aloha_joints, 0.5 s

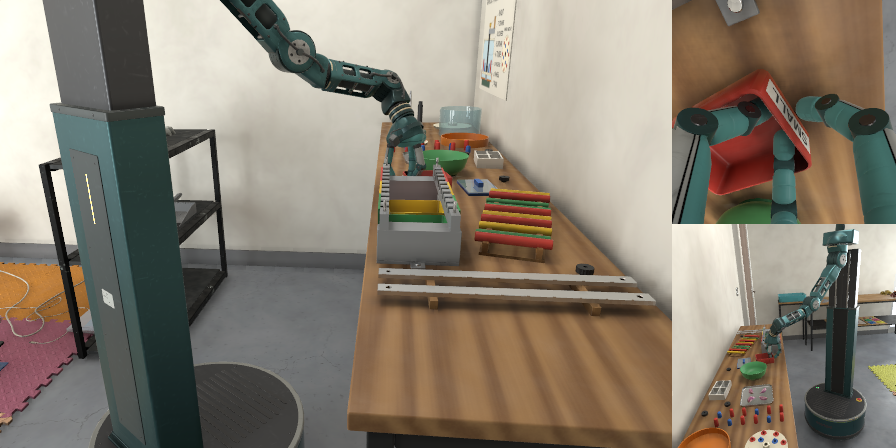R joints 24 35 43 -43 -73 -87, 510 -269 28, 5 -4 -100, 25 97 -3, 23, tips 0 -19 153, 18 10 153, -17 10 153. Torso joints 767. Base. Camera -569 -964 355, 71 62 -33, 65 -76 -1
[0.413, 0.614, 0.759, -0.747, -1.269, -1.517, 0.16, 0.000, -0.019, 0.153, 0.018, 0.010, 0.153, -0.017, 0.010, 0.153, 0.767, 0.000, 0.000, 0.000]

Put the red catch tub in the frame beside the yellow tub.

[0.413, 0.613, 0.762, -0.746, -1.270, -1.518, 0.05, 0.000, -0.010, 0.153, 0.010, 0.006, 0.153, -0.010, 0.006, 0.153, 0.767, 0.000, 0.000, 0.000]
